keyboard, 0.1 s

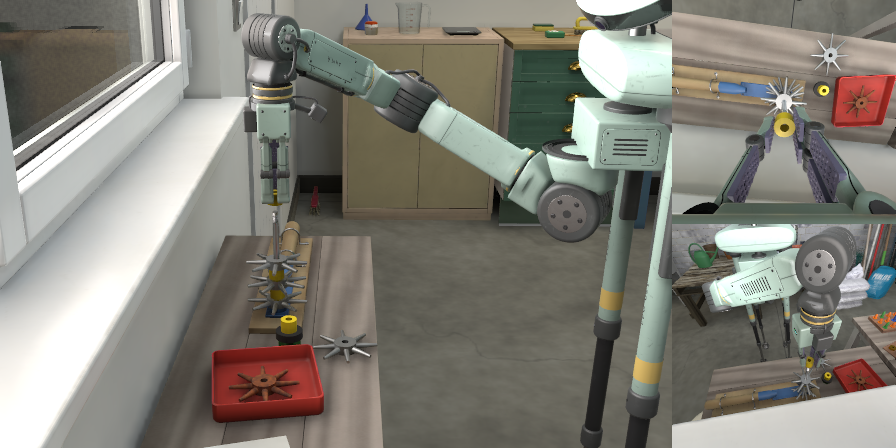R -100 409 1272, 0 100 0, 9 0 -100, 23. Base. Camera 644, 0 35 94, 100 0 0

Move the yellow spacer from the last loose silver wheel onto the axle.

> f2 x6
